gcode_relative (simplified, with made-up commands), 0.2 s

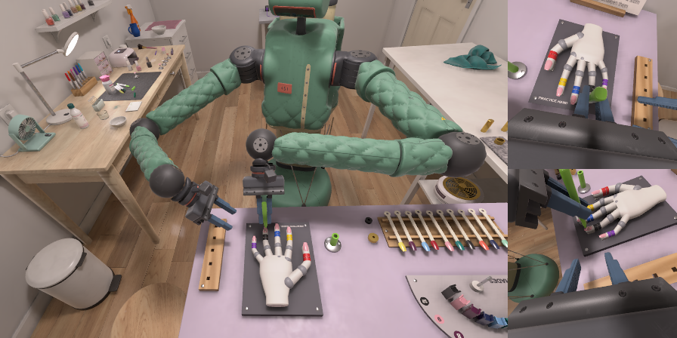R 799 -87 72, -7 70 -71, 99 11 0, 45. L 787 19 89, 61 16 -78, 25 -97 0, 12. Base. Camera 1156 131 675, -67 -24 -71, -27 96 -7

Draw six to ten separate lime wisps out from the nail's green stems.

T2 G91 G1 X1.2 Y-0.4 Z1.5 A0.0 B0.0 C0.0 S0.0
